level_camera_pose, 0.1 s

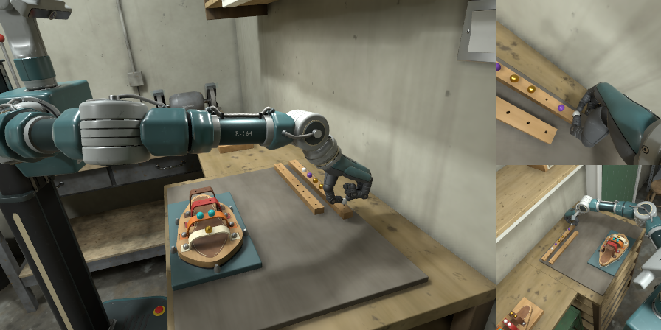R 188 373 574, 1 100 0, 96 -1 26, 2, tips 18 33 107, 19 57 108, 6 43 71, -10 40 63, -21 39 56. Base. Camera 415, -3 41 91, 100 8 0
R547593394501600500596499526002t500500500i500500500m500500500r500500500l500500500 B500500500

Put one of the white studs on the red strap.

R544589393501600500596499527000t500502499i501496498m500500498r500500499l500501498
